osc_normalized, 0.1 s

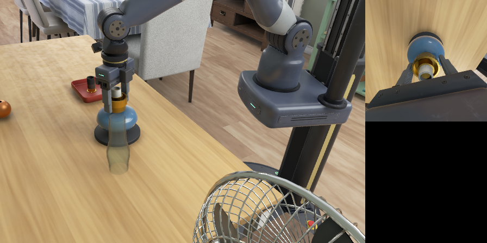R 612 107 869, 0 0 -100, -65 -76 0, 66. Base. Camera 647 926 1346, -23 -81 -55, -97 22 8

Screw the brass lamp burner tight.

[-0.002, 0.000, -0.001, 0.000, 0.001, 0.035, 0.06, 0.000, 0.000, 0.000]
